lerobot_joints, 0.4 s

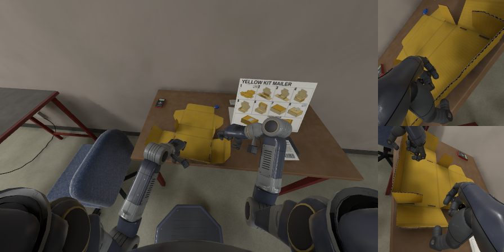R joints 29 17 -15 110 41 -104 -47, 424 -187 129, 1 4 -100, 62 79 3, 29, tips 16 16 107, 16 77 107, 6 44 75, -10 40 66, -22 39 59. L joints 23 -2 -45 112 3 -74 -7, 403 47 47, 0 0 -100, -88 47 0, 28, tips 16 -17 107, 16 -77 108, 6 -44 74, -10 -39 65, -22 -38 59. Torso joints 610. Base. Head 0 52. Camera 108 -1 664, 62 0 -78, 0 -100 0
{"right_j1.pos": 29.1, "right_j2.pos": 16.8, "right_j3.pos": -14.9, "right_j4.pos": 110.4, "right_j5.pos": 41.2, "right_j6.pos": -104.2, "right_j7.pos": -47.1, "right_grip.pos": 31, "right_thumb_x.pos": 15.6, "right_thumb_y.pos": 16.1, "right_thumb_z.pos": 107.2, "right_index_x.pos": 16.0, "right_index_y.pos": 77.1, "right_index_z.pos": 107.3, "right_middle_x.pos": 6.3, "right_middle_y.pos": 43.8, "right_middle_z.pos": 74.6, "right_ring_x.pos": -10.0, "right_ring_y.pos": 40.1, "right_ring_z.pos": 66.3, "right_little_x.pos": -21.8, "right_little_y.pos": 39.0, "right_little_z.pos": 59.1, "left_j1.pos": 23.2, "left_j2.pos": -1.8, "left_j3.pos": -45.1, "left_j4.pos": 111.8, "left_j5.pos": 2.9, "left_j6.pos": -73.6, "left_j7.pos": -6.6, "left_grip.pos": 29, "left_thumb_x.pos": 16.1, "left_thumb_y.pos": -17.2, "left_thumb_z.pos": 106.9, "left_index_x.pos": 16.0, "left_index_y.pos": -76.6, "left_index_z.pos": 107.7, "left_middle_x.pos": 6.2, "left_middle_y.pos": -43.6, "left_middle_z.pos": 74.2, "left_ring_x.pos": -9.9, "left_ring_y.pos": -39.4, "left_ring_z.pos": 64.7, "left_little_x.pos": -21.5, "left_little_y.pos": -38.2, "left_little_z.pos": 58.8, "t1.pos": 609.7, "forward.pos": 0.0, "left.pos": 0.0, "turn_left.pos": 0.0, "pan.pos": -0.1, "tilt.pos": 51.5}

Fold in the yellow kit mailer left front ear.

{"right_j1.pos": 23.7, "right_j2.pos": 3.6, "right_j3.pos": -19.0, "right_j4.pos": 125.1, "right_j5.pos": 26.2, "right_j6.pos": -97.6, "right_j7.pos": -30.9, "right_grip.pos": 31, "right_thumb_x.pos": 15.0, "right_thumb_y.pos": 15.4, "right_thumb_z.pos": 106.9, "right_index_x.pos": 15.8, "right_index_y.pos": 77.1, "right_index_z.pos": 107.2, "right_middle_x.pos": 6.3, "right_middle_y.pos": 43.5, "right_middle_z.pos": 75.0, "right_ring_x.pos": -10.0, "right_ring_y.pos": 40.7, "right_ring_z.pos": 66.4, "right_little_x.pos": -21.3, "right_little_y.pos": 39.2, "right_little_z.pos": 58.8, "left_j1.pos": 29.8, "left_j2.pos": -2.0, "left_j3.pos": -37.4, "left_j4.pos": 122.1, "left_j5.pos": 12.5, "left_j6.pos": -85.7, "left_j7.pos": -20.3, "left_grip.pos": 42, "left_thumb_x.pos": 15.2, "left_thumb_y.pos": -8.5, "left_thumb_z.pos": 117.0, "left_index_x.pos": 15.0, "left_index_y.pos": -86.0, "left_index_z.pos": 119.1, "left_middle_x.pos": 6.2, "left_middle_y.pos": -44.0, "left_middle_z.pos": 74.2, "left_ring_x.pos": -9.9, "left_ring_y.pos": -40.2, "left_ring_z.pos": 66.1, "left_little_x.pos": -21.4, "left_little_y.pos": -38.7, "left_little_z.pos": 59.4, "t1.pos": 609.6, "forward.pos": -0.1, "left.pos": 0.0, "turn_left.pos": 0.0, "pan.pos": 0.0, "tilt.pos": 51.5}
